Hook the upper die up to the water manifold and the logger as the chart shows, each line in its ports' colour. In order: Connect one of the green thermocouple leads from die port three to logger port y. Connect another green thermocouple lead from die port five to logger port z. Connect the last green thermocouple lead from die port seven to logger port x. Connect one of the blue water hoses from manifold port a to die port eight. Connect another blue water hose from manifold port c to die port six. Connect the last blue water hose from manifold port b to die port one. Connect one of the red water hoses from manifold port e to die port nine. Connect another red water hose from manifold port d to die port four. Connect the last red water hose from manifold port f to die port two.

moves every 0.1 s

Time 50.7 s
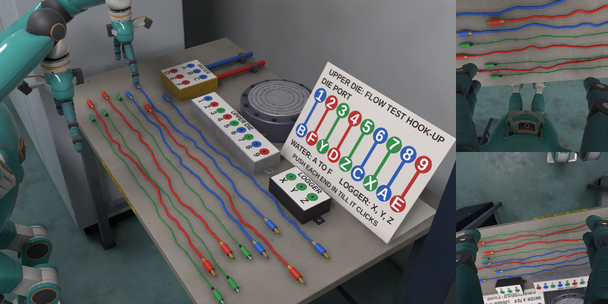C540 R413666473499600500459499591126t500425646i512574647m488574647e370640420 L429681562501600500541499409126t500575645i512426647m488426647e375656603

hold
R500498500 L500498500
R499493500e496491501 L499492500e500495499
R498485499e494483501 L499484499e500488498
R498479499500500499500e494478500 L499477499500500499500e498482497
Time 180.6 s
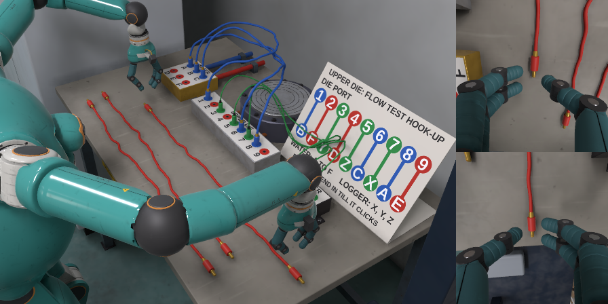C540 R536718426501600507585496552023t500479645i512519646m488519646e474648382 L435716595503600497416500446023t500520646i512481647m488480646e359645604

R510502489489500500500 L499502494506503504500
R505502495494500500500
R502501499 L500501499
hold
hold
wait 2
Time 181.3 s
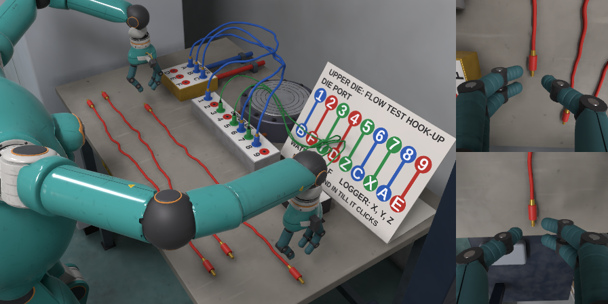C540 R538718424500600500585500553023t500479645i512519646m488519646e476648386 L434717594500600500415501448023t500520646i512481647m488480646e361644604

R499511503499500499500 L501510498502500502500
R498521505497500498500 L501521497503499503500
R497526506496501497500 L501526496504499503500
R497524506496501497500 L501524498504500502500
R498526504 L500526498
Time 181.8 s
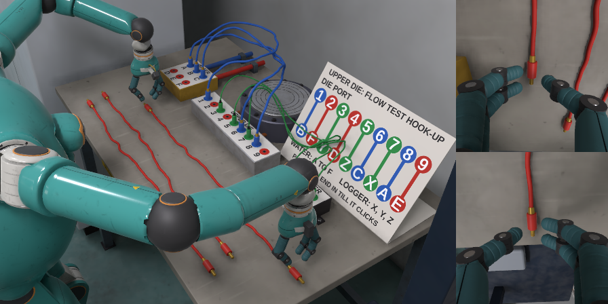C540 R537727426504600494586500552023t500479645i512519646m488519646e477651387 L435726593496600506415500447023t500520646i512481647m488480646e366648603

R499528501 L500528499
R500524500 L500524499
R500517500 L500516500
R500511500 L500511500
R499509500 L500509500
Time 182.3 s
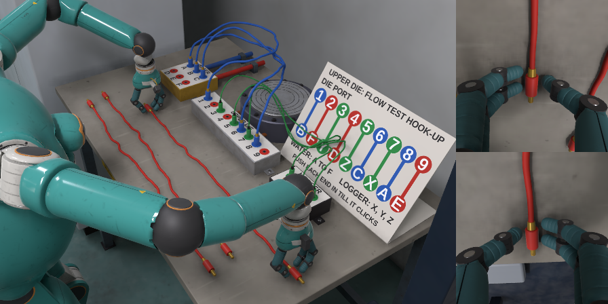C540 R537738426504600494586500552023t500479645i512519646m488519646e479656389 L435737593496600506415500447023t500520646i512481647m488480646e368653603

Le503499499
Rt500502500i500499500m500498500 L499506500500500501500
Rt500505499i500496500m500496499
Rt500509498i500493499m500493498 Li500499501
Rt500512496i500490498m500491497 Lt500496500i500503501m500504500
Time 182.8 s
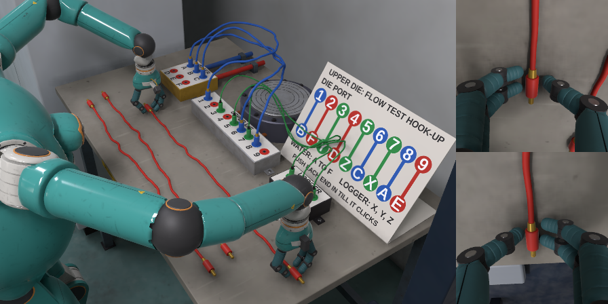C540 R537738427504600494586499552017t500483644i512518646m488516646e479656389 L435737593496600506415500447022t500520645i512482646m488480646e368653603

R499505500t500519491i500484494m500485494 Lt500495500i500504501
Rt500523488i500482493m500480491 Lm500504500
Ri500482493 Lt500495500i500504500m500505500
Rm500480492 Lt500495500i500505500
Lt500499500m500500501
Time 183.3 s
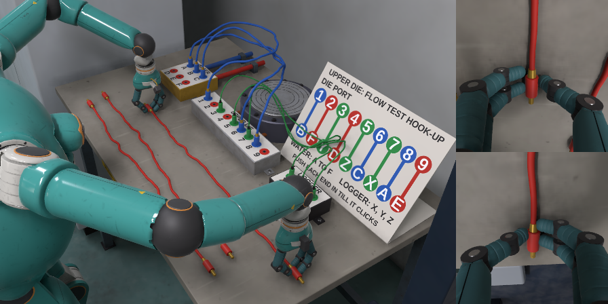C540 R537739427504600494586499552009t500488643i512513644m488515645e479657389 L435737593497600506415500447014t500516646i512485646m488485647e368653603

Lt500501500m500499500
Rt500522488 Li500501501
Lt500489496i500506498m500510496
Lt500478490i500514495m500518493
Lt500470484i500520491m500524490
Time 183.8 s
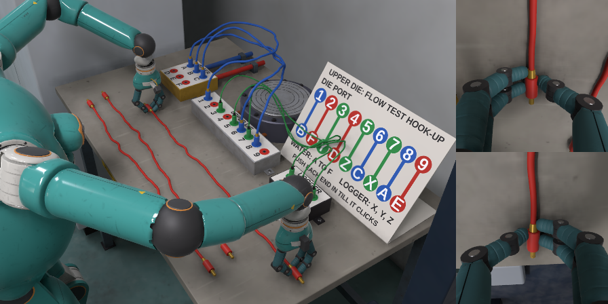C540 R537739427504600494586499552008t500488643i512513644m488515645e479657389 L435737593497600506415500447010t500514645i512488645m488486646e368653603

Lt500473485i500520491m500523490
hold
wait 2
R499495500 L499496499
R499484502 L500485499
R499471505 L502471500500499500500
